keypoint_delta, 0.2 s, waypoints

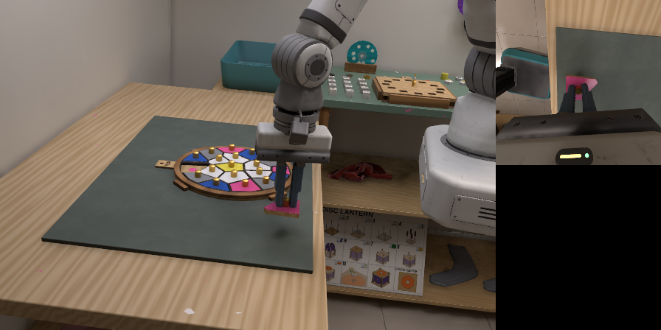R 88 375 755, 0 100 0, -100 0 -6, 11. Camera 447, 3 39 92, 100 -7 0

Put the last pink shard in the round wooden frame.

R478494528489500493513500509
